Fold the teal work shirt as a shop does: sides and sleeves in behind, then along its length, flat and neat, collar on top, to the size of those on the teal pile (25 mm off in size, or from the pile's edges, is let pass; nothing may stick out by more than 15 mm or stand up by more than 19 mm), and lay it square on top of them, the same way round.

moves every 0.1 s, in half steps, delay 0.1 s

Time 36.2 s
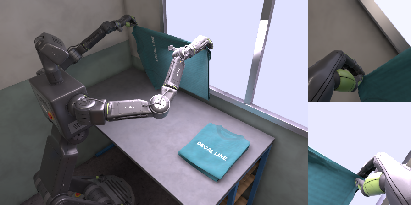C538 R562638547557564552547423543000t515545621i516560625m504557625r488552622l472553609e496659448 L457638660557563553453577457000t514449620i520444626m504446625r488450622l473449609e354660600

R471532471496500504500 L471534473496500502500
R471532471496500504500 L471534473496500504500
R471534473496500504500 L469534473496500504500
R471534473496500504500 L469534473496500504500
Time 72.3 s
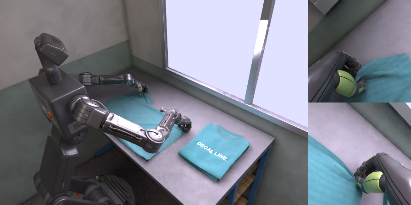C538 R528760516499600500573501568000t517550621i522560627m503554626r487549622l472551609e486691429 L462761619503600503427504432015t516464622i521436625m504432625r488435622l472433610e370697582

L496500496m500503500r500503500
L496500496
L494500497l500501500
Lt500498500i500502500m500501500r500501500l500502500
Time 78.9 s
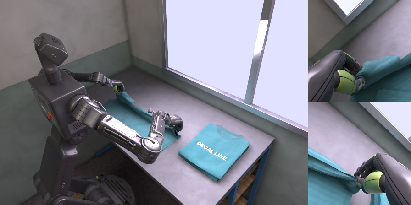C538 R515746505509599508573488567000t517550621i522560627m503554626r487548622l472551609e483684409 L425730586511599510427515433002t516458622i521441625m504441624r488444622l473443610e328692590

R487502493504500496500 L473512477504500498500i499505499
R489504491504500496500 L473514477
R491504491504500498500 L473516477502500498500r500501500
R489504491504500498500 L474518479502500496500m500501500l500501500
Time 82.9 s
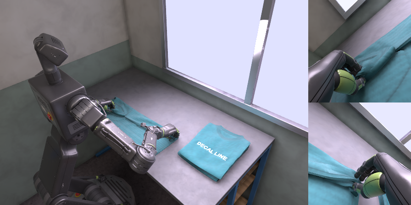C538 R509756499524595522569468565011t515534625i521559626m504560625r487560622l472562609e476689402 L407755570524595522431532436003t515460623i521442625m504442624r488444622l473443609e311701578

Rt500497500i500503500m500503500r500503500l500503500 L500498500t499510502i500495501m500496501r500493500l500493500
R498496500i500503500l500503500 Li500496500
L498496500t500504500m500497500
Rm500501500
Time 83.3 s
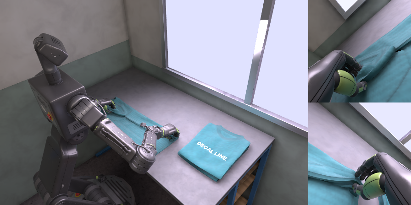C538 R509756499524595522569468565016t515531624i521562626m504562625r487563622l472565609e476689402 L407755570524595522431532436017t515470625i521437625m504438625r488437622l473435609e311701578

R500498500
hold
Rt500497500i500503500m500503500r500503500l500503500 Lt500502500i500497500m500497500r500497500l500497500
hold
R498496500 Lt500502500i500498500
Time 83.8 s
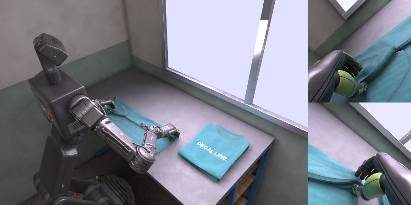C538 R509756499524595522569468565018t515530624i521563626m504563625r487564622l472566609e476689402 L407754570524595522431532436019t515470624i521436625m504436625r488436622l473434609e311701578

hold
Rt501496500i500504500m500503500r500503500l500503500 L500496500t500504500i500497500m500497500r500497500l500497500
hold
R498496498t500497500
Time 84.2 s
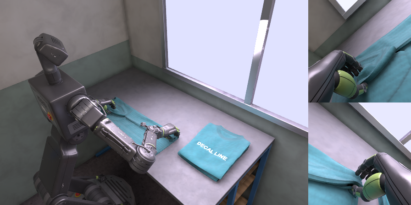C538 R509755499524595522569468565026t515526624i521567626m504567625r487568622l472570609e476689402 L407754571524595522431532436026t515474624i521433625m504432625r488432622l473430609e311701578

hold
Rt500497500i500503500m500504500r500503500l500503500 L498498498t500503500i500497500m500497500r500497500l500496500
L498496498
hold
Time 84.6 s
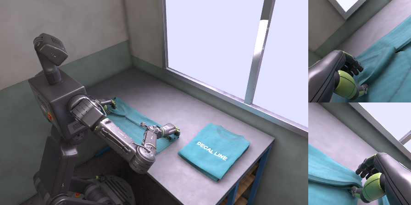C538 R509755499524595522569468565031t515524624i521570626m504569625r487570622l472572609e476689401 L407754570524595522431532436030t515476624i521431625m504431625r488430622l473428610e311701578

hold
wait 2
R500492500t500499500r500501500l500501500 L498494500t500501500i500499500m500499500r500499500
R498484500t500498500i500502500m500502500r500502500l500503500 L498490500t500502500i500498500m500498500r500498500l500498500
R498478500t500498500 L498484500500500502500
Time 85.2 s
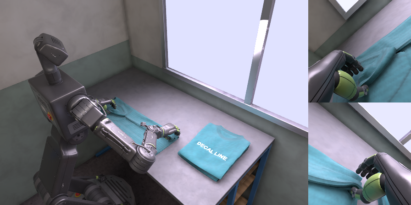C538 R509754499524595522569468565036t515522624i521572626m504572626r487572622l472574609e476689401 L407753571524595522431532436035t515478624i521428625m504428625r488427622l473425609e311700578

R498474500498500502500t500498500r500502500 L498480500498500502500t500502500i500498500m500498500r500498500
R500470500496500504500 L500474500496500502500
R500466500496500504500 L500470502496500504500e508484515
R498466500494500505500 L505468506494500505500
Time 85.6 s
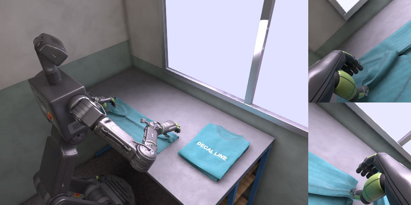C538 R509749499522595520570470565039t515520624i521574626m504574626r487575622l472577609e477686401 L407749571522596520430530435039t514480624i521426625m504426625r488425622l472424609e311699580

R500466500493500507500 L509470509495500507500
R500468500493500509500 L514470515493500507500
R500470500493500509500 L518470516491500509500
R500476502493500507500 L518474518493500509500
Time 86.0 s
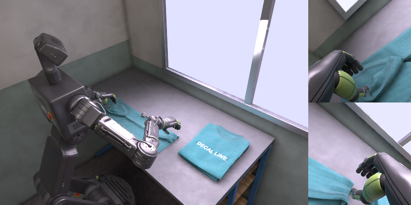C538 R509742499516597515571478566040t515520624i521574626m504574626r487575622l472577609e479681401 L409743573517597515429523434040t514480624i521426625m504426625r488425622l472424609e314696583

R500480500493500507500 L518478516493500507500
R498484500495500507500 L513482513494500505500
R498488500496500504500 L509488509496500504500
L504492504
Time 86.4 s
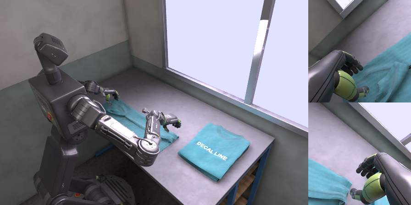C538 R509739499512599511572484567040t515520624i521574626m504574626r487575622l472577609e481679402 L413739576512599511428516433040t514480624i521426625m504426625r488425622l472424609e318694586

hold
hold
hold
R498502500496500504500 L502502502496500502500
R496506504493500509500 L506506501493500507500
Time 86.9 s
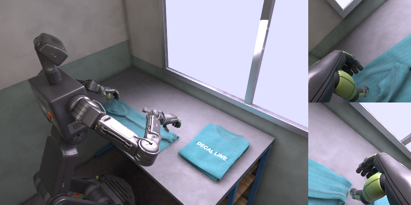C538 R509738499511599510572485567040t515520624i521574626m504574626r487575622l472577609e481679402 L413738577511599510427515433040t514480624i521426625m504425625r488425622l472424609e319694587

R493510507487500511500 L512510503487500513500
R491514509484500516500 L516514502484500518500
R491518509482500518500 L519518504482500518500
R489522509482500520500 L518520502482500518500
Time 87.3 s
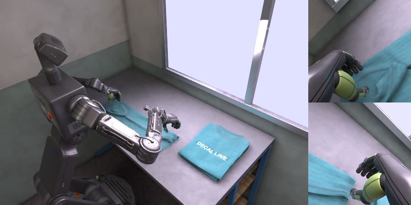C538 R508741500504600503573495568040t515520624i521574626m504574626r487575622l472577609e483681407 L415741577503600503427504432040t514480624i521426625m504425625r488425622l472424609e325695588

R489524507484500518500 L516522500484500518500
R488524505486500516500 L512524499487500515500
R492524501491500509500 L506524499491500509500e520502502
R494526499494500505500 L502526500494500505500
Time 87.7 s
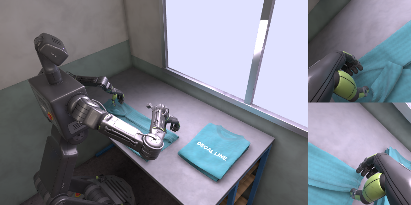C538 R505747501488599489572517567040t515520624i521574626m504574626r487575622l472577609e485684415 L419747577488599489428483433040t514480624i521426625m504425625r488425622l472424609e333697588

R494528499 L498530498
R494530497 L496532496
R493526495 L494528497
R494518497 L491520493
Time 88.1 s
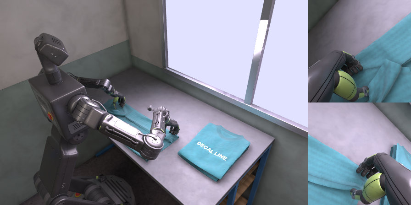C538 R504753501485598486572520567040t515520624i521574626m504574626r487575622l472577609e484687416 L419754576485598486428480434040t514480624i521426625m504425625r488425622l472424609e334698587

R491512493 L486510485
R489506489 L480504480
R487500487 L475502476
R484498486e501488488 L475500474
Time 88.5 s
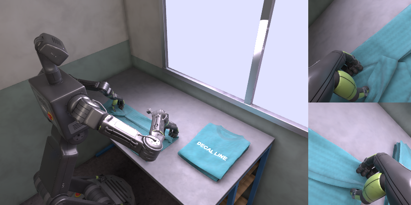C538 R503757500486598486572520567040t515520624i521574626m504574626r487575622l472577609e484688415 L417757574486598486428480434040t514480624i521425625m504425625r488425622l472424609e332700586

R484498486 L477500476
R485498487 L477500476
R485500487 L477500476
R484500486 L477500476
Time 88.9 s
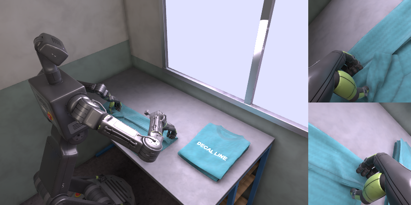C538 R500757497486598486572520567040t515520624i521574626m504574626r487575622l472577609e483686412 L412757568486598486428480434040t514480624i521425625m504425625r488425622l472424609e328700585

R485498487 L477500476i500501500
R485498487 L477500476
R484498486 L477500476
R484498486 L477500476m501500500
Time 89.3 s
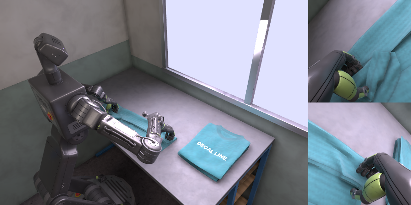C538 R497757494486598486572520567040t515520624i521574626m504574626r487575622l472577609e483685410 L408757563486598487428481433040t514480624i521425625m504425625r488425622l472424609e325701584

R485498487 L478500478
R485498487 L478500478500500502500
R484498486 L477500476
R484498486 L477500476e492498499
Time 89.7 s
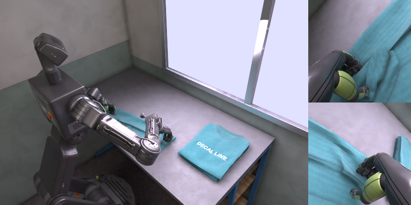C538 R493757491486598486572520567040t515520624i521574626m504574626r487575622l472577609e482684407 L403757559486598487428480433040t515480624i521425625m504425625r488425622l472424609e323701583

R485498487 L477500476i499501500
R485498487 L477500476
R484498486 L475500474m499501500
R482498486 L475500474i500501500
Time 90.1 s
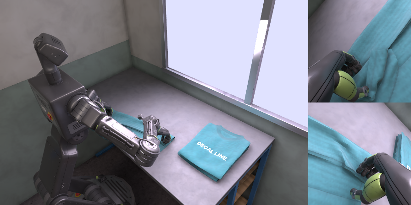C538 R490757488486598486572520567040t515520624i521574626m504574626r487575622l472577609e481683405 L398757553486598487428480433040t515480624i520426625m505425625r488425622l472424609e320701582

R485498487 L475500474
R485496487 L478498478
R489492489 L484496486i501501500m500499500
R491488493502500500500 L495492494502500500500
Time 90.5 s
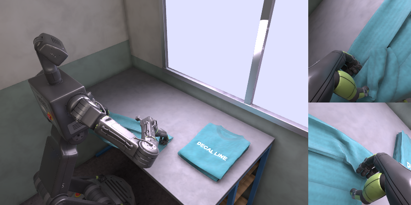C538 R487757485486598486572520567040t515520624i521574626m504574626r487575622l472577609e480681402 L394757548486598486428480433039t515480624i520426625m504427625r488425622l472424609e318702580

R494480497502500498500 L502482500502500498500
R496474496502500496500 L506474501502500496500
R496470498504500496500 L509472505504500496500i500499500
R496472498504500498500 L509472507504502498500
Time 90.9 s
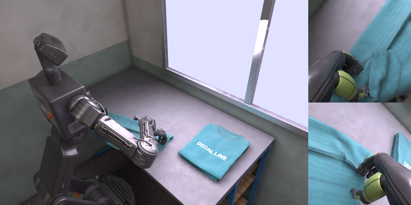C538 R486753484487598487572518567040t515520624i521574626m504574626r487575622l472577609e480679400 L394753548487598488428482433039t515480624i521427626m504426625r488425622l472424609e318702580

R498478498502500498500 L509476507502502498500
R498484498502500498500 L507482505502500498500
R498490500 L502490504
hold
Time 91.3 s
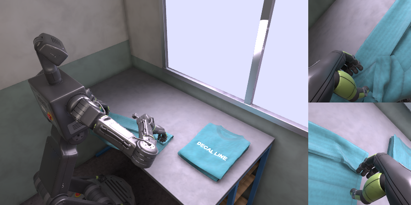C538 R486749484489599490573515567040t515520624i521574626m504574626r487575622l472577609e479676398 L396749549489599490427485433040t515480624i521426626m504426625r488425622l472424609e319702581

hold
hold
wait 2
R503498506 L498500504
R505498512502500498500 L497500508502500498500
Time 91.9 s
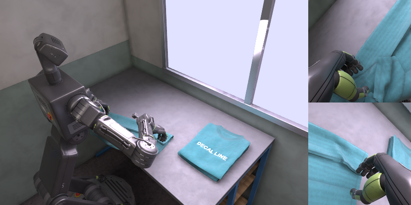C538 R486748484489599490573515567040t515520624i521574626m504574626r487575622l472577609e479676398 L396748550489599490427485433040t515480624i521426626m504426625r488425622l472424609e320702581

R508498519 L495498515
R511498525502500498500 L492500517502500498500
R515498531504500496500 L492500521504500496500
R520500534504500496500 L490502523504500496500
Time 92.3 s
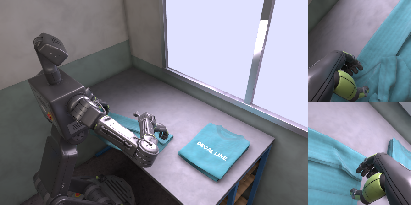C538 R489748489491599491573513567040t515520624i521574626m504574626r487575622l472577609e480679401 L395749553490599491427487433040t515480624i521426626m504426625r488425622l472424609e317699582

R517502532504500496500 L492504523504500496500
R515504531504500496500 L492504521504500496500
R513504527504500496500 L492506519504500496500
R512502523504500496500 L492508517504500496500
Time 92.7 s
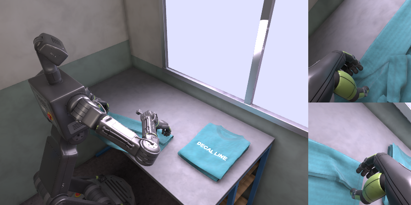C538 R492749495493600493573509568040t515520624i521574626m504574626r487575622l472577609e481684406 L394750558493600494427491433040t515480624i521426626m504426625r488425622l472424609e312695583

R510504519504500498500 L491508513
R508506515504500498500 L493508509502498498500
R505508510 L493510509504498498500
R503512506502500498500 L493514507504500498500e492492503
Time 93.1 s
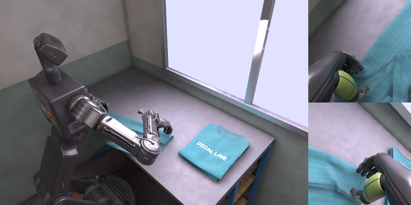C538 R495751500496600496573506568040t515520624i521574626m504574626r487575622l472577609e482687410 L393752561496600496427494432040t515480624i521426626m504426625r488425622l472424609e309693583

R503518506502500498500 L494518505
R502524504502500498500e499508506 L494522503502500498500
R502528502502500498500e498508504 L494524501
R500524502 L496522500
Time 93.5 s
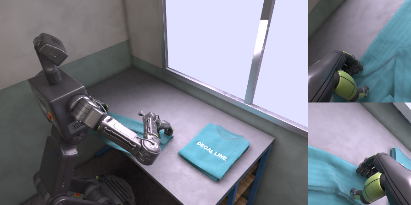C538 R496755502497600497573505568040t515520624i521574626m504574626r487575622l472577609e481689411 L392756562497600498427496432040t515480624i521426626m504426625r488425622l472424609e308693582

R498518500 L498518500500500498500
R498514498 L496514498
L496514498t501500500
Ri500501500 Lm501499501
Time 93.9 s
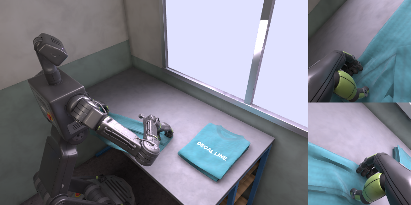C538 R496760502498600498573503568040t515520624i521574626m504574625r487575622l472577609e481691412 L392759562499600499427498432039t514481624i521427625m504426625r488425622l472424609e307693582

R500504498500500500500 Lt501499500
Li500498501
Li500497501
R500502500t500499500i500501500m501500500 Lm500498501
L498510500
L500508504t501498500i500496501
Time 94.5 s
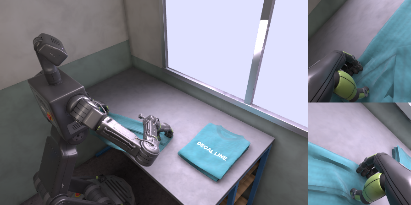C538 R496760502498600498573502568040t515520624i521574625m504574625r487575622l472577609e481691412 L392759562499600499427499432040t514482624i521427625m504427625r488425622l472424609e307693582

L503506508m500498500
R502502502i500501500m500501500 L505504514t501498500m500497500
R504502504498502500500 L510504519t501498500i500495501
R504500504 L512504523500502502500
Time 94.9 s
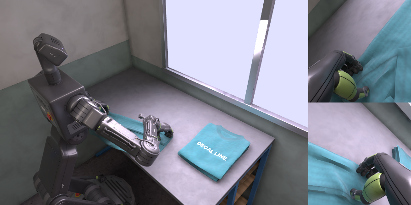C538 R496760502498600498573503568040t515519624i521574625m504574625r487575622l472577609e481691412 L393758564499600498426498432039t515481624i521427625m504426625r488425622l472424609e308693582

R507500505500502500500t501500500 L515504525500504502500
R507502505500504500500 L515504527500504502500
R507500505m499501500 L517504526500504500500
R507500505500504500500 L517504526498506500500
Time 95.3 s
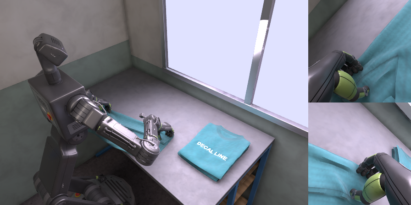C538 R498760503498600498574502567040t515519624i521574625m504574625r487575622l472577609e481691413 L396758568498600499425498434040t516480624i521426626m504425625r488425622l472424609e309692583

R507502507500506500500i500502500 L517504528498506502500i500496500m500500501
R505500506500506500500 L517504528500506502500
R507500505498506500500 L517504526500506500500
R507500505i500502501 L517502526500506500500i500496500
